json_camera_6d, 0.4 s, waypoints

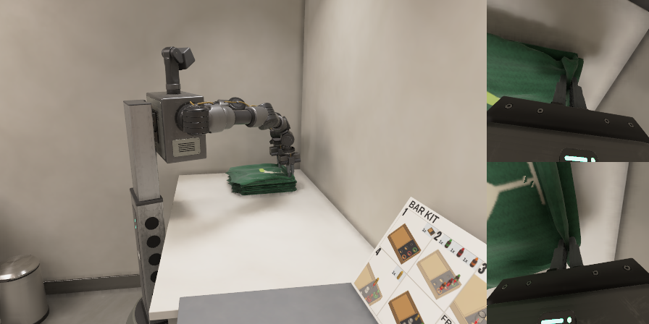R 260 72 1869, 13 95 29, 98 -18 13, 7. L 226 20 2057, 13 95 29, 98 -17 13, 8. Base. Camera 1470, -2 -96 -27
{"right": {"position": [0.260, 0.072, 1.869], "rotation": [-0.178, -0.264, 0.948, 0.975, -0.175, 0.134], "gripper": 0.007}, "left": {"position": [0.226, 0.020, 2.057], "rotation": [-0.169, -0.265, 0.949, 0.977, -0.173, 0.126], "gripper": 0.008}, "base": [0.000, 0.000, 0.000]}

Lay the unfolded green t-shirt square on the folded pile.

{"right": {"position": [0.263, 0.076, 1.872], "rotation": [-0.177, -0.263, 0.949, 0.977, -0.163, 0.137], "gripper": 0.017}, "left": {"position": [0.229, 0.025, 2.060], "rotation": [-0.168, -0.263, 0.950, 0.978, -0.162, 0.128], "gripper": 0.017}, "base": [-0.001, 0.000, 0.000]}
